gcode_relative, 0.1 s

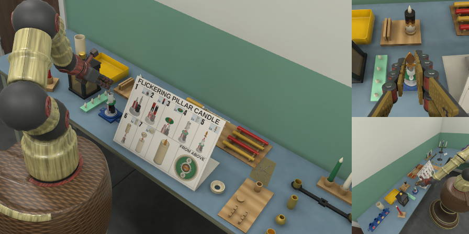R 530 87 202, 67 -20 -71, -29 -96 0, 15. Base. Camera -625 -565 1183, 73 21 -66, 35 -93 9

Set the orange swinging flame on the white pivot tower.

G91 G1 X2.4 Y-0.5 Z-0.7 A0.0 B0.0 C0.0 S11.4
